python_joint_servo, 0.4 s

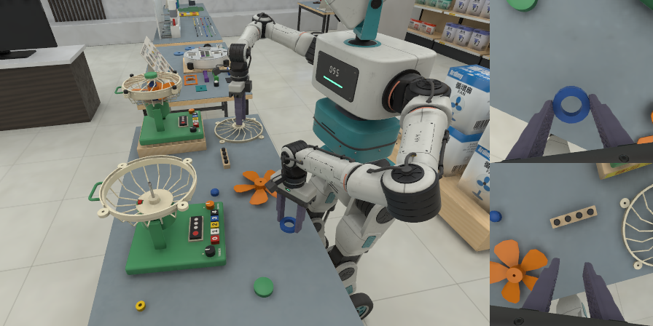R joints 115 68 -115 127 -83 84 -90, 352 -284 211, 0 0 -100, -55 -83 0, 38. L joints 81 46 -105 122 73 -75 107, 347 170 71, 0 0 -100, 47 -88 0, 56. Torso joints 387. Base. Camera 664 724 756, -25 -77 -59, -95 32 -2
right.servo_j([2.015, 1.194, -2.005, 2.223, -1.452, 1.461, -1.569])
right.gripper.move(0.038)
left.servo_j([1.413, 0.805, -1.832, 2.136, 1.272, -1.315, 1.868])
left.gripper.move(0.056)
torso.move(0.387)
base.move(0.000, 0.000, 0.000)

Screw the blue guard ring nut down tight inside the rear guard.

right.servo_j([2.016, 1.199, -2.004, 2.226, -1.453, 1.463, -1.570])
left.servo_j([1.413, 0.802, -1.832, 2.135, 1.272, -1.316, 1.870])
left.gripper.move(0.046)
base.move(0.000, 0.000, -0.137)
